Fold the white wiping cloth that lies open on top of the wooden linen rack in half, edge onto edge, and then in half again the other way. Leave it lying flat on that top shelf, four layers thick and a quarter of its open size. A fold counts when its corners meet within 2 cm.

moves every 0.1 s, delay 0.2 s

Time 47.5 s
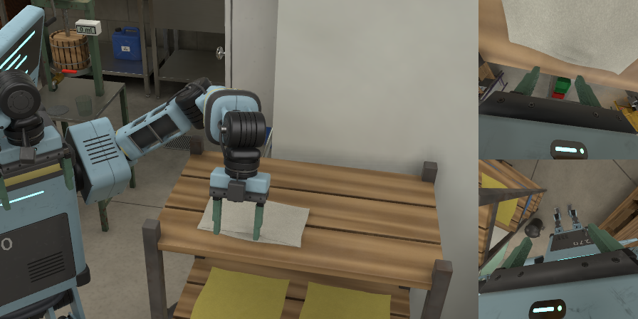C533 R409670471500600500415500447110e347653446 L503692467494596473597500477069e483661552

L491481532510500496500
L488490545511500496491
L488498552511500497500
L488504550512500497500e502501533
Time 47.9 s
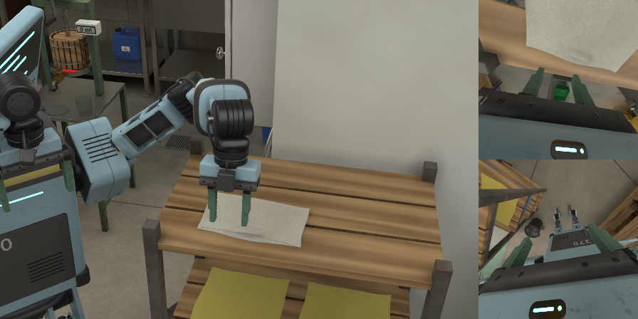C533 R409670471500600501415500447110e347653445 L499685478499599487597498477044e480656556

L491509541512500497500
L494511530511500497500
L497507516507500498500
L499503505
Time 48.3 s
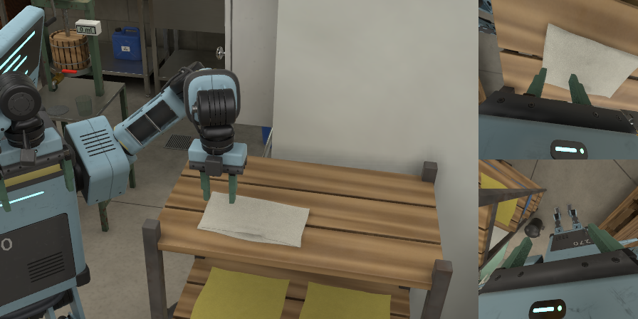C533 R409670471500600501415500447110e347653445 L495688495504600503597497477044e480656567

hold
hold
L494513500501503500500
L488524501500506500500
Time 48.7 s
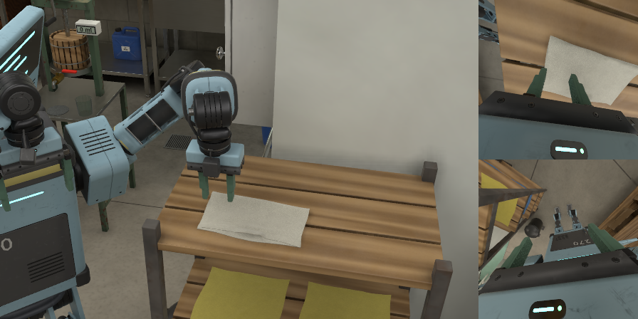C533 R409670471500600501415500447110e347653445 L495689497505600505597497477044e480656567

L490524501
L496516501
L500508500
hold
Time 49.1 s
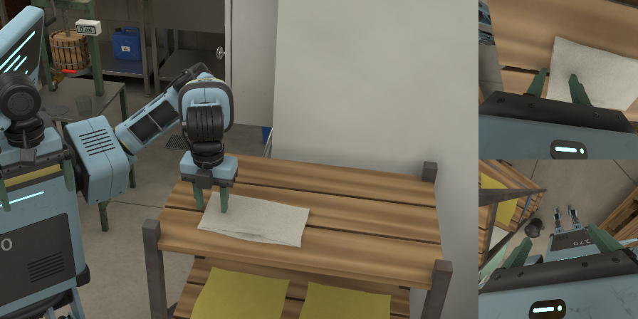C533 R409670471500600501415500447110e347653445 L491698497505600505596497472044e482659570

hold
hold
L503504499501500500489
L505504498500500500479
L508504497
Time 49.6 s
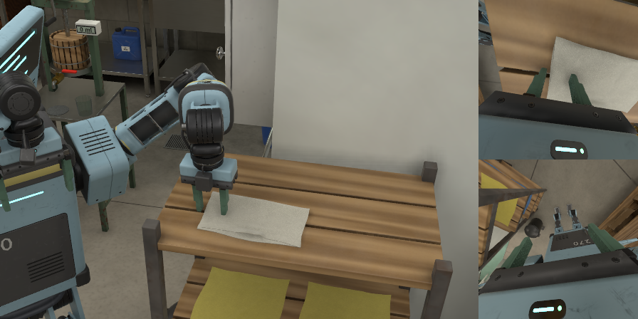C533 R409670471500600501415500447110e347653445 L491698497505600505596496471043e482659570

L507505498500500500490
L507505499501500499490
L507505499501500499491
L508505498501500500493
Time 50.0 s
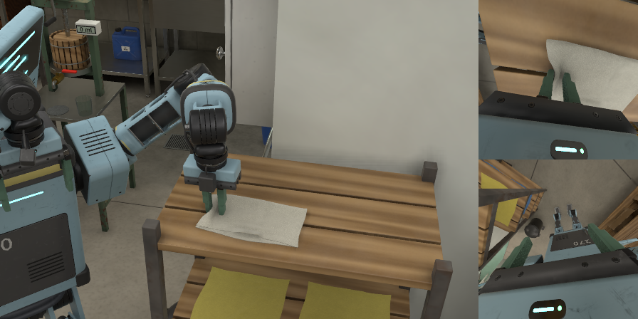C533 R409670471500600501415500447110e347653445 L494698496507600504596495471013e482659569

L508505499500500500500
hold
L504505500
hold
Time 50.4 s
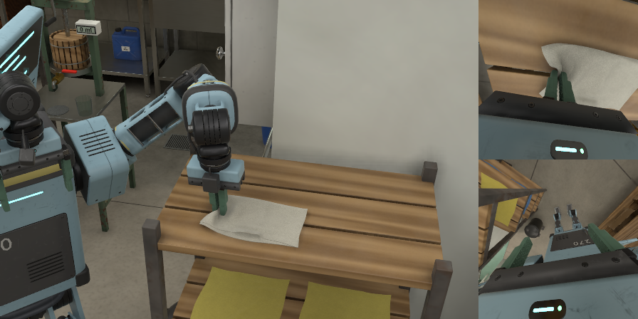C533 R409670471500600501415500447110e347653445 L496698496507600504596494471005e483659569

L502505500501500500490
hold
hold
hold
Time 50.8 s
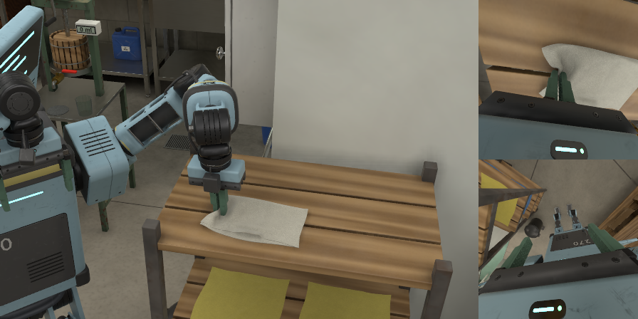C533 R409670471500600501415500447110e347653445 L496698496507600504596494471004e483659568

L501493501502499503500
L500480501502499505500
L501468499501500504500
L503461499e491488487
L511463497e492490482
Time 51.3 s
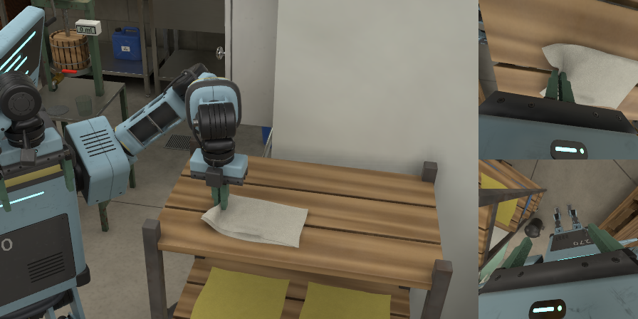C533 R410670471500600500415500447110e348653445 L497691496502600506596499472004e481656566

L518471495e493492479
L515484495
hold
hold
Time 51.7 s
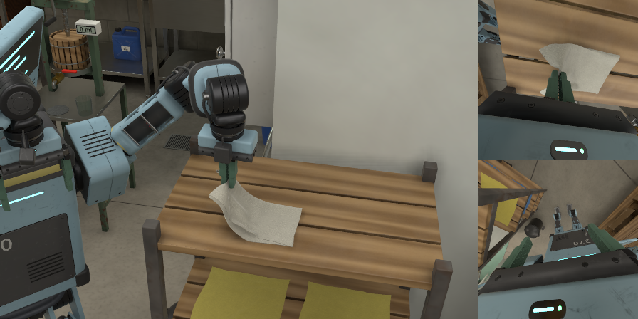C533 R409670471500600500415500447110e347653446 L502678494502600506596500472004e478653559

hold
L500500500
hold
hold
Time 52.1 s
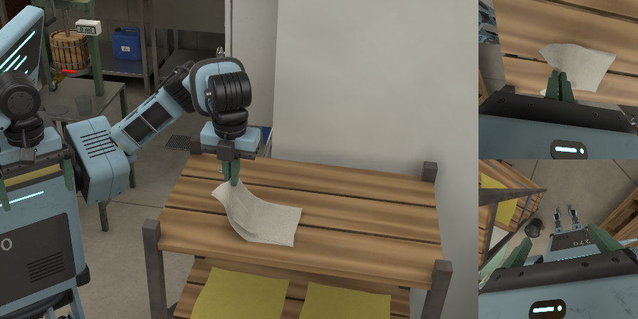C533 R409670471500600500415500447110e347653445 L502678494503600506596499472004e478653558

L501500500
hold
hold
hold
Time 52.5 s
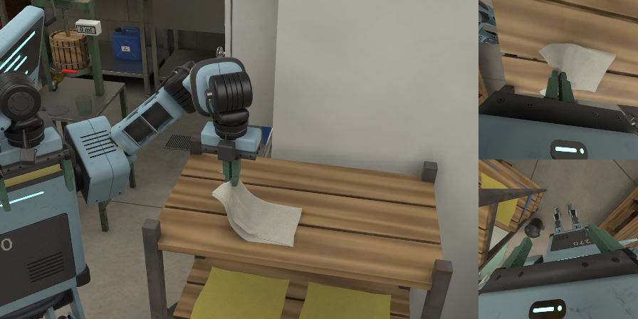C533 R409670471500600500415500447110e347653445 L502678494502600506596499472004e478653558

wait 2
L516501493500499500500
L532503487500498500500
L538516484
L535527485
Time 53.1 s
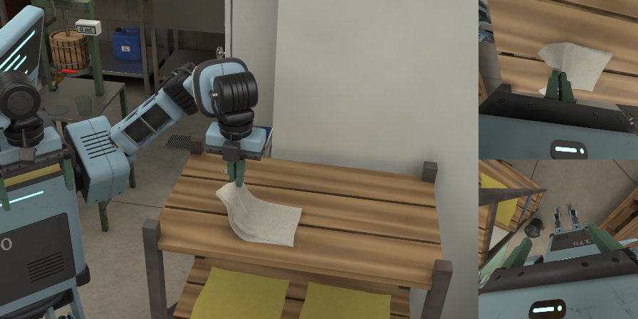C533 R409670471500600500415500447110e347653445 L509678492502600506596500473004e478654552

L529532489
L521529493
L511518497
hold
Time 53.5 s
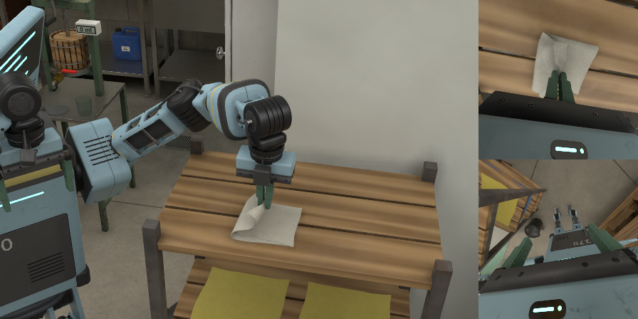C533 R409670471500600500415500447110e347653445 L521690487502600506596500473004e481660545

hold
hold
hold
hold
